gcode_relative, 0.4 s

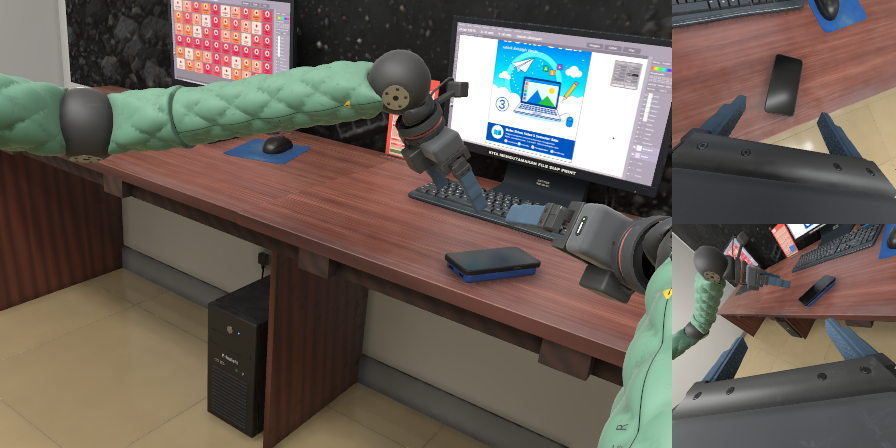R 674 -561 201, 64 71 -29, 59 -70 -40, 110. L 905 -334 147, 52 -31 -80, -52 -85 0, 100. Camera 13 -720 441, 77 53 -36, 59 -81 8

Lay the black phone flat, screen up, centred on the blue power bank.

T1 G91 G1 X0.2 Y0.3 Z0.0
T2 G91 G1 X-7.2 Y6.1 Z8.2
